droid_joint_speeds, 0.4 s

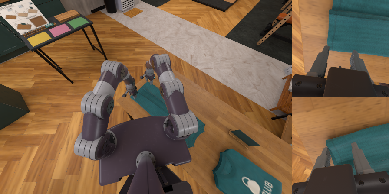R joints -2 78 -4 70 0 36 58, 570 -172 55, 1 0 -100, -83 -56 0, 49. L joints -25 57 19 84 -1 21 -31, 446 14 56, -1 1 -100, -83 -56 0, 49. Torso joints 826. Base. Camera 6 -14 862, 44 -10 -89, -21 -98 0

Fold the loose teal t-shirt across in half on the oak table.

[0.03, 0.16, 0.03, -0.12, 0.00, -0.07, 0.00, 0.48, -0.04, 0.21, 0.02, -0.16, -0.02, -0.08, 0.04, 0.48, 0.000, 0.000, 0.000, 0.000]
